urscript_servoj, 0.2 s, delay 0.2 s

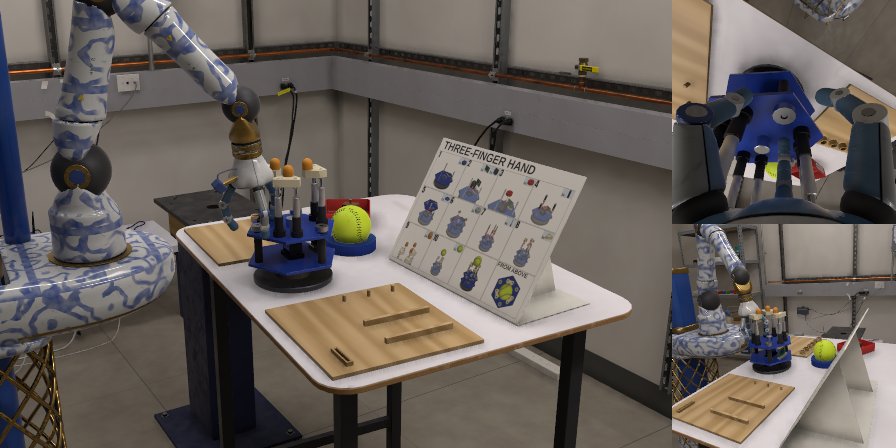R joints 18 5 1 133 9 37 -111, 383 -78 138, 11 6 -99, 6 100 7, 80, tips 0 -48 147, 41 24 147, -42 24 147. Torso joints 562. Base. Camera -172 -1566 650, 42 85 -31, 89 -45 -1
servoj([0.3182, 0.0901, 0.0092, 2.3224, 0.1549, 0.6452, -1.9371])
rq_move(111)
set_thumb([0.000, -0.048, 0.147])
set_index([0.041, 0.024, 0.147])
set_middle([-0.042, 0.024, 0.147])
set_torso([0.562])
set_base([0.000, 0.000, 0.0000])

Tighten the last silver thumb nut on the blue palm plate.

servoj([0.3176, 0.0885, 0.0092, 2.3249, 0.1552, 0.6417, -1.9354])
rq_move(148)
set_thumb([0.000, -0.036, 0.147])
set_index([0.031, 0.018, 0.147])
set_middle([-0.031, 0.018, 0.147])
set_base([0.000, 0.000, -0.0003])
